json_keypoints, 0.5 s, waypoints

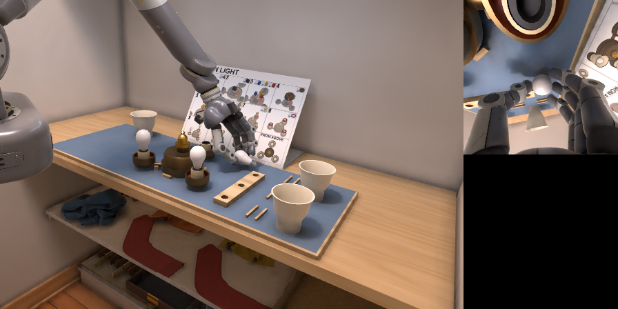R 677 85 59, 30 -38 -87, 94 28 20, 35, tips 0 -28 175, 30 24 177, 0 31 179, -30 24 177. Base. Camera 77 -646 440, 57 73 -38, 80 -60 6
{"arm": {"points": [640.6, 130.7, 163.7, 650.9, 76.8, 53.4, 703.0, 92.5, 64.6], "thumb": [0.0, -27.5, 175.1], "index": [30.3, 23.7, 177.3], "middle": [0.0, 31.3, 178.7], "ring": [-30.3, 24.4, 177.0]}, "base": [0.0, 0.0, 0.000]}

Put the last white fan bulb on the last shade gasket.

{"arm": {"points": [639.5, 133.1, 205.2, 656.3, 81.2, 96.2, 695.4, 92.9, 104.7], "thumb": [0.0, -20.7, 173.4], "index": [30.3, 22.0, 176.2], "middle": [0.0, 19.4, 175.8], "ring": [-30.3, 22.7, 176.9]}, "base": [0.1, 0.0, 0.000]}
